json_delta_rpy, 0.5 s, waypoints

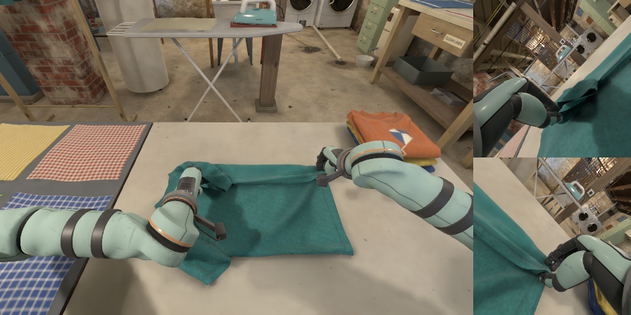R 611 -225 25, 18 1 -98, 98 0 18, 15, tips 13 26 104, 18 55 106, 3 53 105. L 560 91 38, 55 0 -84, -84 0 -55, 0, tips 11 -32 105, 14 -43 106, 4 -41 105. Base. Head 0 28. Camera 225 -1 452, 72 0 -70, 0 -100 0

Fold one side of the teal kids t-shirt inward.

{"right": {"position": {"x": -5.3, "y": -0.1, "z": -0.9}, "rotation": {"roll": 0.0, "pitch": 0.1, "yaw": 0.0}, "grip": 0.31, "thumb": {"thumb_x": -0.2, "thumb_y": -6.2, "thumb_z": 0.0}, "index": {"index_x": -0.7, "index_y": 3.2, "index_z": -0.8}, "middle": {"middle_x": 0.5, "middle_y": 5.5, "middle_z": 0.2}}, "left": {"position": {"x": 0.0, "y": 0.1, "z": 0.0}, "thumb": {"thumb_x": 3.2, "thumb_y": -18.6, "thumb_z": -7.0}, "index": {"index_x": 1.6, "index_y": 12.5, "index_z": -4.8}, "middle": {"middle_x": 0.8, "middle_y": 5.5, "middle_z": -2.6}}, "base": {"forward": 0.0, "left": -0.1, "turn_left": 0.0}}
